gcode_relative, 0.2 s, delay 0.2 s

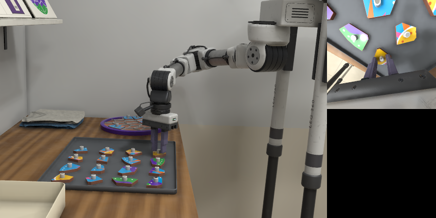R 577 2 770, 0 0 -100, 73 -68 0, 26. Base. Camera 730 1363 1184, -12 -97 -20, -99 11 4

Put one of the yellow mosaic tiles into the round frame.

G91 G1 X0.0 Y0.0 Z0.0 A0.0 B0.0 C0.0 S0.0
